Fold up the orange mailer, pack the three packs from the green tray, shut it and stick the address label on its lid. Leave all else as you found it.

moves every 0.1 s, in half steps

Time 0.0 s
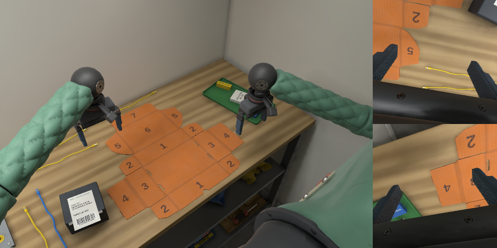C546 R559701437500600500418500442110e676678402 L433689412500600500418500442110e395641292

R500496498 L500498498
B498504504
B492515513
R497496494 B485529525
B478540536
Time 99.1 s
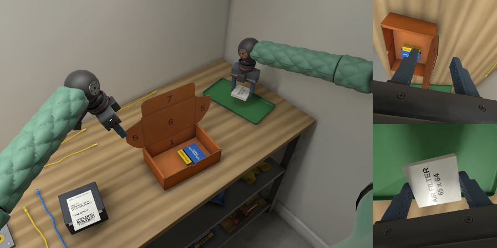C546 R560717501500600500585500448071e647633412 L449680412528594519445500583050e400637278

R481460391500514502500
R481462395498514502500
R479466397498514500500
R477466394500514500500
R477464394500514500500
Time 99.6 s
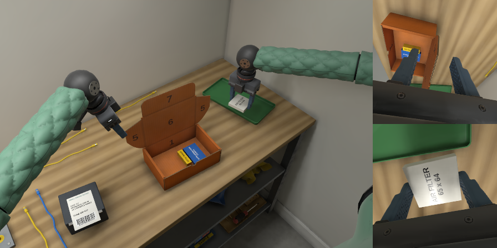C546 R555708474500600501578501438071e659623409 L449680411528594519445500583050e400637278

R477464394498514500500
R474466398498514502500
R462472402498516502500
R446480415500516500500
R429488427500516500500e454560510
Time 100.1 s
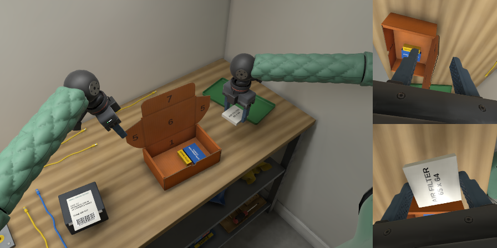C546 R546702452500600500570500429071e663620408 L449680411528594519445500583050e400637278

R415494435500516500500
R409496438500516500500
R409498440500516500500
R407498438500514500500
R409502438500510500500
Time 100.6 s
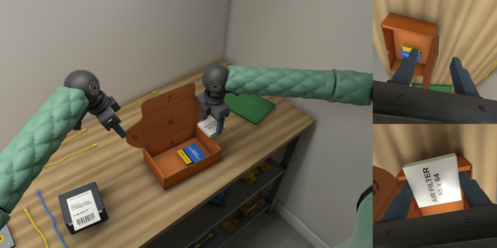C546 R521702435500600500559500419071e647638410 L449680411528594519445500583050e400637279

R409502438500506500500
R409504440500504500500
R407506438500504500500
R409508440500504502500
R416518445500504502500
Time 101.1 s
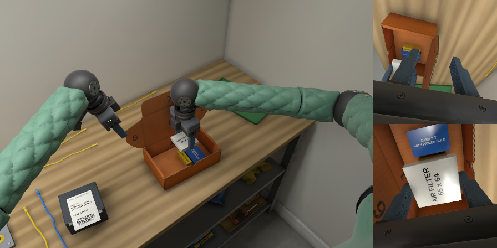C546 R497705421500600500555500417071e625655410 L449680411528594519445500583050e400637279

R431528453
R454552466502502500500
R474572481
R489594489
R497596496
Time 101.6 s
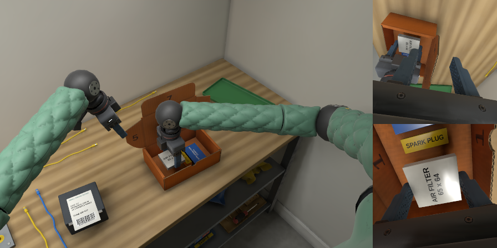C546 R488723415500600500554500416071e615665406 L449680411528594519445500583050e400637279

R500572498500500500500
R500540498500500500513
R500514498
R500504496
hold
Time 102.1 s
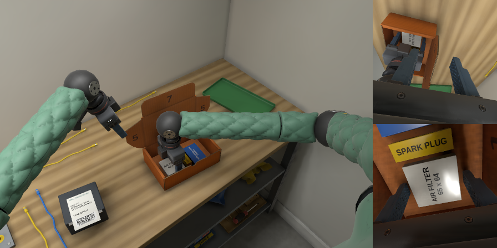C546 R488732415500600500554500416084e614669404 L449680411528594519445500583050e400637279

hold
hold
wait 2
R500452498
R502408498
R506384503
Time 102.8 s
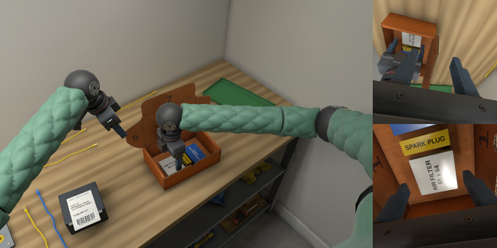C546 R488720415500600500554500416084e615666406 L449680411528594519445500583050e400637279

R514394504500500500496
R529402514498500504500
R546416522495500505496
R564426534493500507500
R574434537493500509496
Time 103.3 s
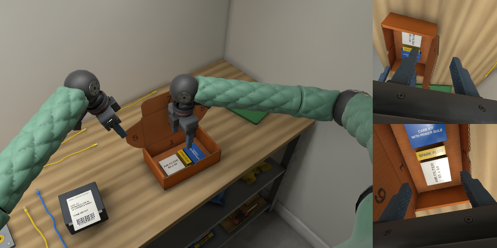C546 R499698421495600497554500416073e625655411 L449680411528594519445500583050e400637279

R581434542495500509500
R580436540495500509496
R578438540493500509500
R575438542493500509496
R568442549495500509500
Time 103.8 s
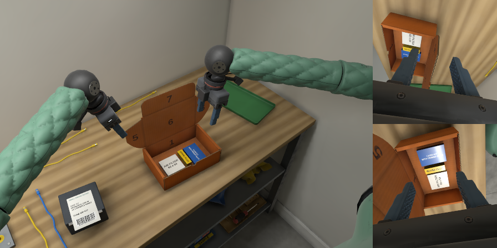C546 R519683432486599492554500416065e649635411 L449680411528594519445500583050e400637279

R555448557495500509496
R531460572495500507500
R508476584495500507496
R486492595495500505500
R475502590498500504496
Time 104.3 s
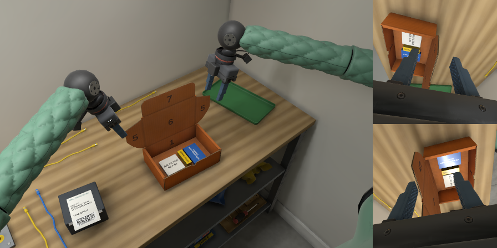C546 R523676454480597487554500416053e653628412 L449680411528594519445500583050e400637279

R479504554
R492498517502502500497
hold
hold
hold
